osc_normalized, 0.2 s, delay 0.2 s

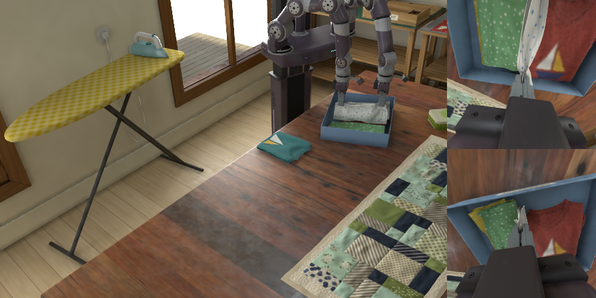R 344 -14 122, 0 0 -100, -70 72 0, 7. L 478 118 139, 0 -1 -100, -69 72 -1, 4. Base. Camera 1910 -1254 1214, -77 29 -56, 41 91 -9

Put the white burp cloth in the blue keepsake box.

[0.049, -0.055, -0.065, 0.000, 0.000, 0.000, 0.88, 0.054, -0.063, -0.079, 0.000, 0.000, 0.000, 0.87, 0.000, 0.000, 0.000]
